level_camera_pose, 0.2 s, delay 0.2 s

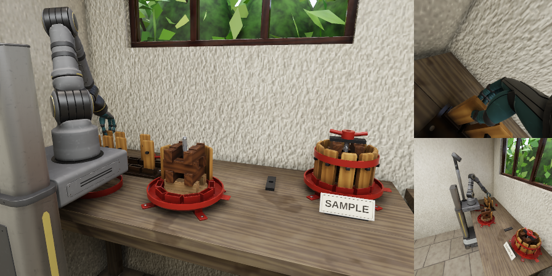R -448 303 1229, 0 100 0, 34 0 94, 18, tips 13 24 105, 20 55 105, 5 54 106. Base. Camera 444, 0 26 97, 100 0 0
R388576557500600500534500594018t500500500i500500500m500500500 B500500500

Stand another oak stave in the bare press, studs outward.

R388577557501600501534499594000t500504500i500492500m500493499
